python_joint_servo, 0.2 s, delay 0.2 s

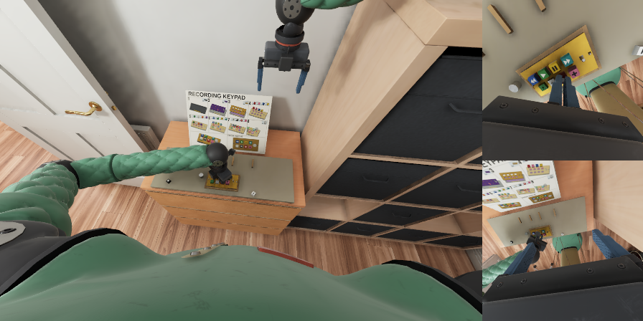R joints 127 30 -125 120 113 -64 74, 637 -61 461, 0 0 -100, 0 -100 0, 110. L joints 39 46 -76 125 48 -90 30, 495 134 60, 0 0 -100, -71 -71 0, 5. Torso joints 837. Camera 133 8 803, 54 5 -84, 10 -100 0
right.servo_j([2.222, 0.527, -2.189, 2.088, 1.967, -1.110, 1.292])
right.gripper.move(0.110)
left.servo_j([0.675, 0.804, -1.319, 2.187, 0.833, -1.564, 0.522])
left.gripper.move(0.005)
torso.move(0.837)

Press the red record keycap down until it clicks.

right.servo_j([2.220, 0.526, -2.189, 2.084, 1.968, -1.111, 1.289])
left.servo_j([0.669, 0.801, -1.323, 2.174, 0.826, -1.554, 0.515])
left.gripper.move(0.007)
